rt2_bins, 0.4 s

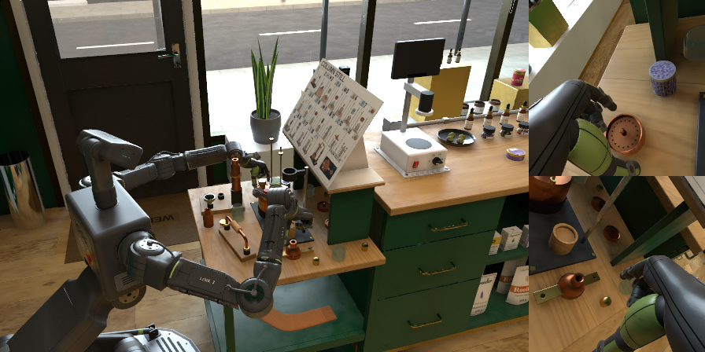R 521 -278 152, 0 0 -100, 96 26 0, 72, tips 15 -12 123, 15 106 124, 6 44 75, -10 40 67, -21 39 59. L 732 205 35, 8 -24 -97, -95 -31 -1, 50, tips 15 -2 124, 15 -92 125, 6 -43 74, -10 -41 66, -21 -39 59. Base. Camera -263 -1205 1074, 50 70 -50, 81 -58 -1

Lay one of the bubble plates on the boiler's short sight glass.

0 128 128 128 128 128 128 64 128 128 128 128 128 128 128 128 128 128 128 128 128 128 128 131 129 115 127 128 133 121 128 128 128 128 128 128 128 128 128 128 128 128 128 128 128 128 128 128
